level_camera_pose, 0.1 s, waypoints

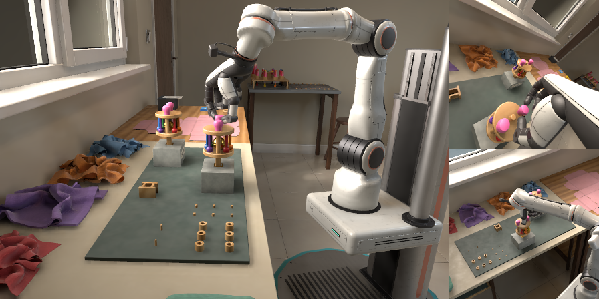R -8 222 967, 0 100 0, -51 0 86, 19, tips 24 38 155, 24 94 157, 9 63 98, -14 58 87, -31 57 78. Base. Camera 410, 0 30 95, 100 -1 0
R498555492500600500449500586019t500500500i500500500m500500500r500500500l500500500 B500500500

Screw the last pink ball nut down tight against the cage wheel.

R498555492501600500450500586019t500501500m500500506r500500505l500501503
